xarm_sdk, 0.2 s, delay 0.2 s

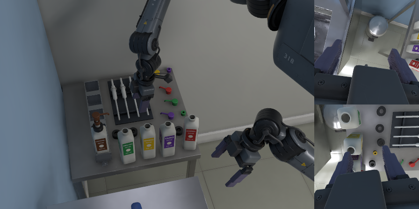R 357 -448 1054, 16 -7 -98, -24 -97 3, 60. L 349 -3 1184, 47 -15 -87, -30 -96 0, 94. Base. Camera 864 371 2243, -36 -51 -78, -81 58 0
right.set_servo_cartesian([357.4, -448.3, 1054.2, 178.1, -10.0, -13.7])
right.set_gripper_position(540)
left.set_servo_cartesian([349.2, -3.0, 1184.3, -179.9, -29.7, -17.2])
left.set_gripper_position(850)
base.move(0.0, 0.0, 0.0)

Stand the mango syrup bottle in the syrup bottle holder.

right.set_servo_cartesian([343.5, -391.6, 1002.5, 180.0, -17.2, -22.5])
right.set_gripper_position(417)
left.set_servo_cartesian([349.5, -2.7, 1184.6, -179.9, -29.7, -17.3])
base.move(0.1, 0.2, 0.0)
